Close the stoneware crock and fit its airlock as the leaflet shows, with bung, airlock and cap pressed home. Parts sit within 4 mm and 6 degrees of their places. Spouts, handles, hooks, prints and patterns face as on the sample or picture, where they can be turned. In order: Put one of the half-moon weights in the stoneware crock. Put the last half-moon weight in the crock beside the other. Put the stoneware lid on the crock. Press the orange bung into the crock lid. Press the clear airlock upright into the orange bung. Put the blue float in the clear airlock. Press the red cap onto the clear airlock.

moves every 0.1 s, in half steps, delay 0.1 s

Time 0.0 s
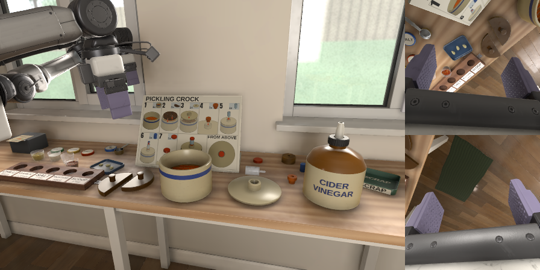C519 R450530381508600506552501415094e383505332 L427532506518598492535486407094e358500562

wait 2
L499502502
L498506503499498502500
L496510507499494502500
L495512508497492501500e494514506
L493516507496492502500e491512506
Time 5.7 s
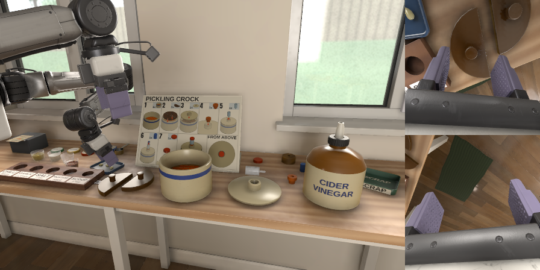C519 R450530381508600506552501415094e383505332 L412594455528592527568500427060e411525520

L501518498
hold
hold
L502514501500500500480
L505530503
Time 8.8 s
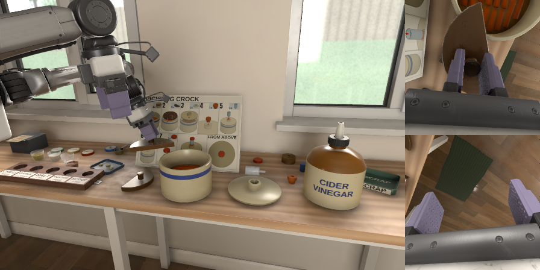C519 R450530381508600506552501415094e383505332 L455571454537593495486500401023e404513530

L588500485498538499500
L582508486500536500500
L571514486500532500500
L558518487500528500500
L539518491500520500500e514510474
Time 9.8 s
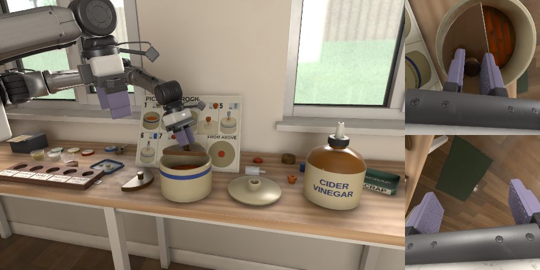C519 R450530381508600506552501415094e383505332 L483576450532592478445499416023e412520517

hold
hold
L503504502501498498500
L506512502499496497500
L504524500
L502532501500498500500
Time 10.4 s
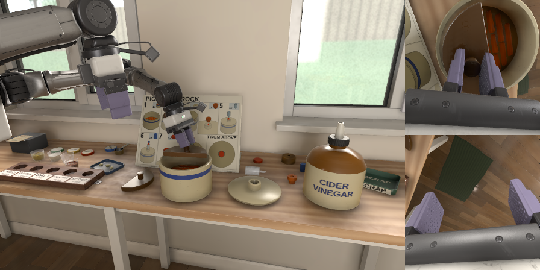C519 R450530381508600506552501415094e383505332 L484578450533592479446500416023e412521517

L499540502
L500544500
L500542500
L500534500
L500524500
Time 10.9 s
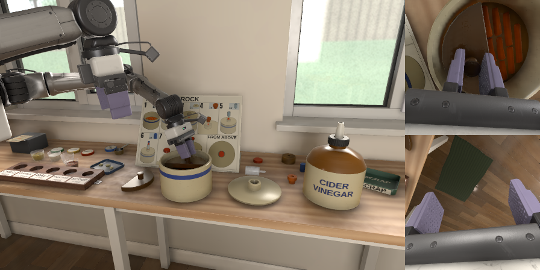C519 R450530381508600506552501415094e383505332 L484589450533592479447500415023e413526516

L500516500500500500515
L500508500
hold
hold
hold
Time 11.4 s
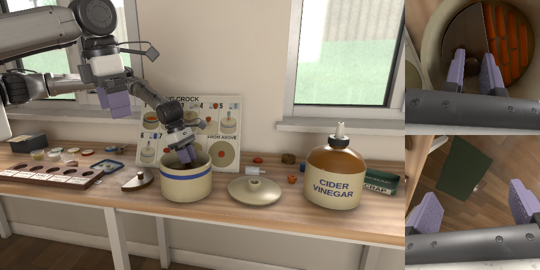C519 R450530381508600506552501415094e383505332 L484592450534592479447500415023e413528516

L500502500
hold
hold
hold
L500492500500496500500e499488497
L497484501500492500500
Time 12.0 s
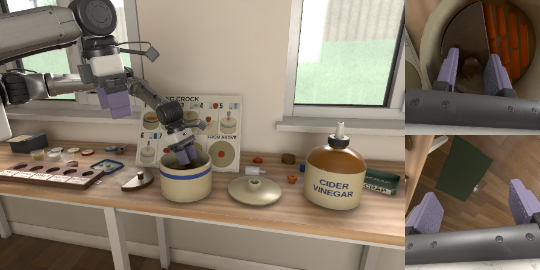C519 R450530381508600506552501415094e383505332 L484593450533592479447500415038e413528516

L492470502500484500500
L483462504500476500522
L472456503500468500500
L461456506500464500500
L449464506500462500500
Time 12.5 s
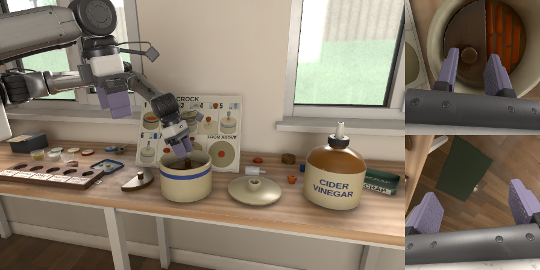C519 R450530381508600506552501415094e383505332 L480585450537592485463500407038e412522518

L442474506500462500500
L436484507502462501500e488480519
L432490507501462503500e491478511
L432498507499462502500
L432506507500462500500
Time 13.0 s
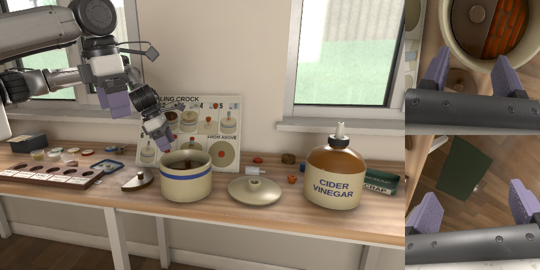C519 R450530381508600506552501415094e383505332 L466579452539592498493500400060e409516523

L434512508500462500500
L434520508500462500500
L438528508501462503500
L442534509501462503500
L451542509500462500500
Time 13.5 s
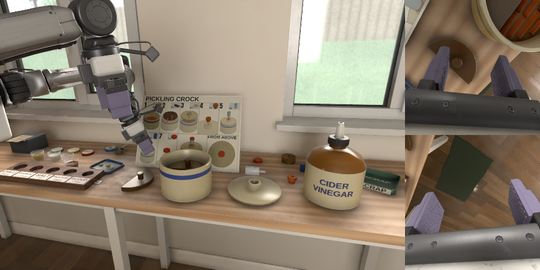C519 R450530381508600506552501415094e383505332 L447582454537592512531500405060e408517524

L459550509500464500500
L471552508500468500500
L482546505500472500500e510522485
L492534505500480500500e508510488
L498520503500488500500e504506493
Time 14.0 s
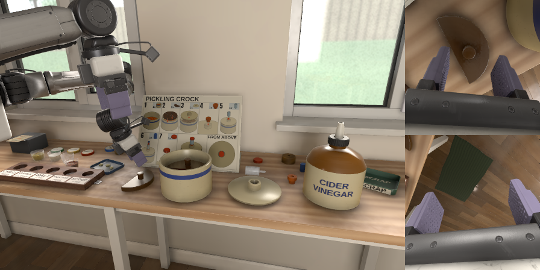C519 R450530381508600506552501415094e383505332 L438593456532592522557500418060e410524521

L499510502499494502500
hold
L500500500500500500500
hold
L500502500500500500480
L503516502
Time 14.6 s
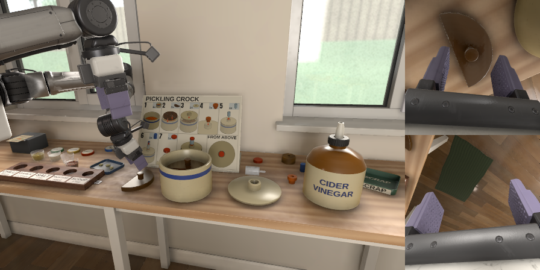C519 R450530381508600506552501415094e383505332 L437597457530592525564500423060e411525520

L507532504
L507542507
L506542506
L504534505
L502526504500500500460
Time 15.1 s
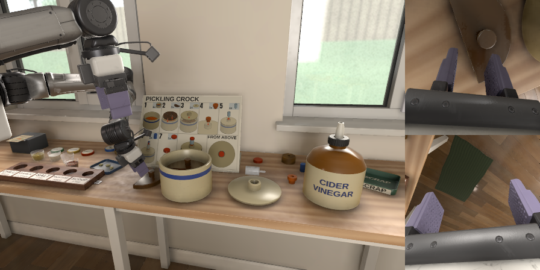C519 R450530381508600506552501415094e383505332 L438606458530592525564500423040e411529520

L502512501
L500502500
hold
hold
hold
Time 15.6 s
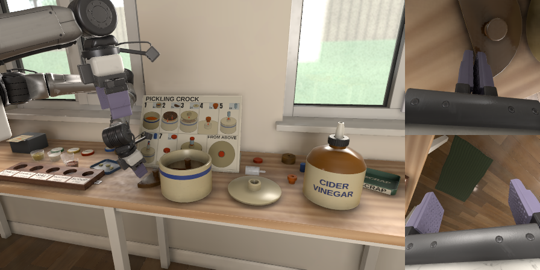C519 R450530381508600506552501415094e383505332 L439608458530592525564500423000e411531520

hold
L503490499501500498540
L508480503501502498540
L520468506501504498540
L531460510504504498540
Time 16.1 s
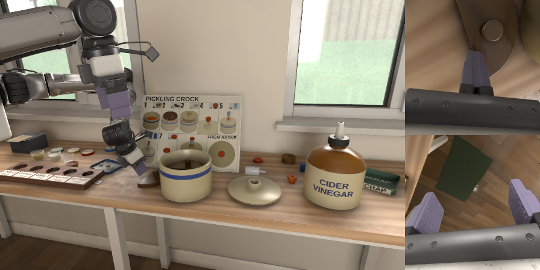C519 R450530381508600506552501415094e383505332 L440606459531592525563500422000e411530520

L540460511505504496540
L542466512503504495540
L534478510502504497535
L523490508
L512496503501502498500
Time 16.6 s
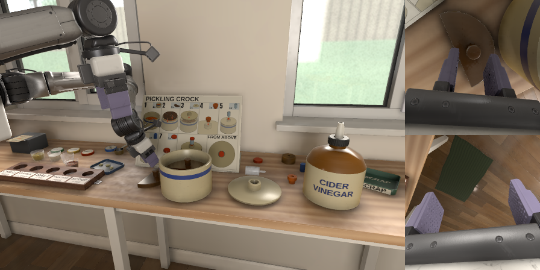C519 R450530381508600506552501415094e383505332 L449597462534590526560500420042e410525522

hold
hold
hold
L503518502500500500486
L504536505e503514495
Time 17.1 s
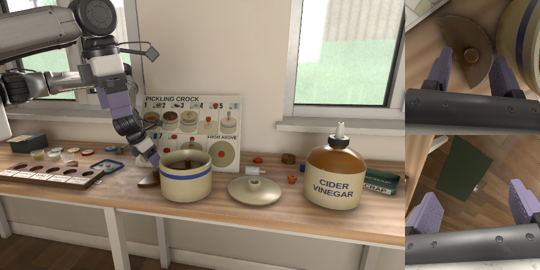C519 R450530381508600506552501415094e383505332 L450597462535590526560500420054e410525522

L504544505e504516493
L505542503e504514493
L505536503
L505524503500500500460
L501512503500500500460
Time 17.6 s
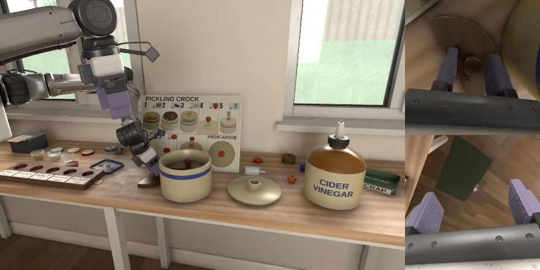C519 R450530381508600506552501415094e383505332 L452608463535590526560500420036e411529520

hold
L500500500
hold
hold
L498490499500504500500
L496476500500510500500
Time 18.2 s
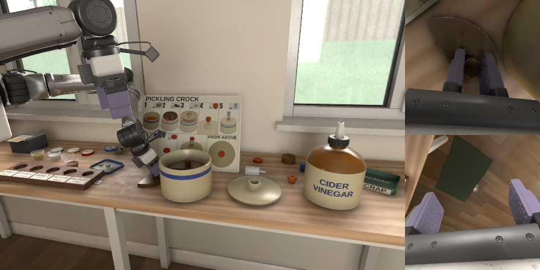C519 R450530381508600506552501415094e383505332 L452609463535590526560500420023e411530519

L493456500500518500500
L486438500500526500500
L475424498500532500500
L464420496500536500500
L456424491500538500500
